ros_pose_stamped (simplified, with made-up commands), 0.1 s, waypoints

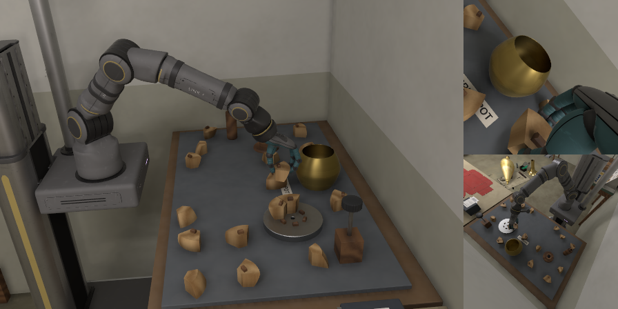R 579 -169 120, -5 -1 -100, 99 13 -5, 32, tips 13 16 104, 17 60 105, 3 60 105. Base. Camera 426 -1177 694, 2 89 -46, 100 -5 -5
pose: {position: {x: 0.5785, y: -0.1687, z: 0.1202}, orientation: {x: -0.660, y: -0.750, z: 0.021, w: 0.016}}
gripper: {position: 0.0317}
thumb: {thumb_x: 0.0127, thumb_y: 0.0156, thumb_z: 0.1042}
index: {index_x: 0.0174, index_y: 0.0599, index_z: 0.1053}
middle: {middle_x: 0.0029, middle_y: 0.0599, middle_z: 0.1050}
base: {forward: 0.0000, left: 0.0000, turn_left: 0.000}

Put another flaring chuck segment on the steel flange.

pose: {position: {x: 0.5982, y: -0.2143, z: 0.1199}, orientation: {x: -0.735, y: -0.677, z: 0.022, w: 0.014}}
gripper: {position: 0.0174}
thumb: {thumb_x: 0.0137, thumb_y: 0.0266, thumb_z: 0.1021}
index: {index_x: 0.0169, index_y: 0.0519, index_z: 0.1032}
middle: {middle_x: 0.0031, middle_y: 0.0568, middle_z: 0.1041}
base: {forward: 0.0006, left: -0.0002, turn_left: 0.001}
